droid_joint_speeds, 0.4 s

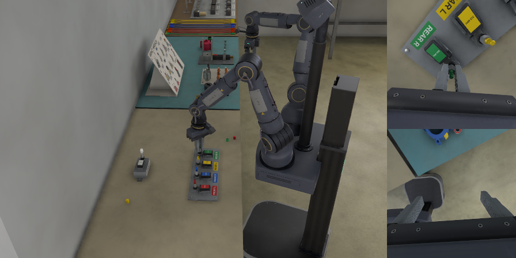R joints -12 3 -27 89 -18 83 -14, 377 -389 246, 0 0 -100, 0 -100 0, 110. L joints -31 27 -40 113 -5 43 149, 408 239 49, 0 0 -100, 48 87 0, 12. Torso joints 497. Base. Camera -231 1576 1177, 37 -74 -57, -90 -43 -3

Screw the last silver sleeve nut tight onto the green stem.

[0.00, 0.00, 0.00, 0.00, 0.00, 0.00, 0.00, 0.00, 0.39, -0.10, 0.50, 0.00, -0.34, 0.02, -1.78, 0.92, 0.000, 0.000, 0.000, 0.000]
